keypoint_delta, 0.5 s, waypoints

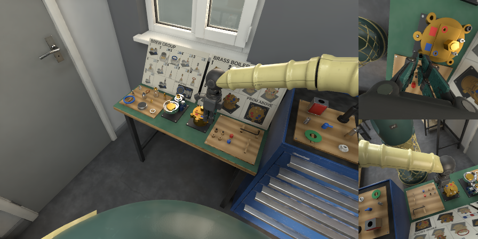R 149 633 581, 0 100 0, 54 0 84, 10. Camera 1472, 0 74 67, 100 0 0

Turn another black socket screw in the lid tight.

R483500490497501526504500476
